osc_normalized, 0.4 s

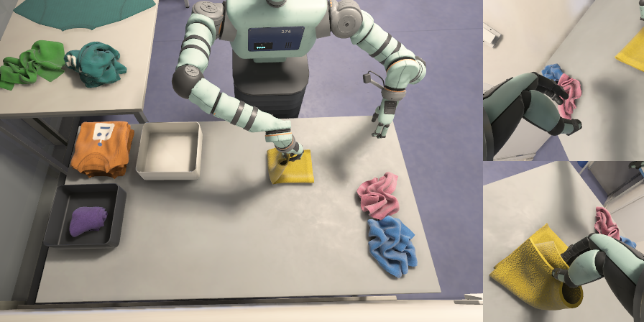R 498 32 864, -1 -26 -96, 1 96 -26, 1, tips 14 34 103, 18 47 105, 3 48 104. L 446 312 960, -9 0 -100, -99 8 9, 39, tips 13 -14 104, 18 -65 105, 3 -65 105. Base. Camera 948 -107 1797, -42 -2 -91, 2 100 -3

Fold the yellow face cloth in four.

[0.003, 0.168, -0.059, -0.134, 0.001, -0.001, 1.00, 0.000, 0.000, 0.000, 0.000, 0.000, 0.000, 0.000, 0.000, 0.000, 0.000, 0.000, 0.000, 0.000, 0.000, 0.000, 0.03, 0.000, 0.000, 0.000, 0.000, 0.000, 0.000, 0.000, 0.000, 0.000, 0.000, 0.000, 0.000]
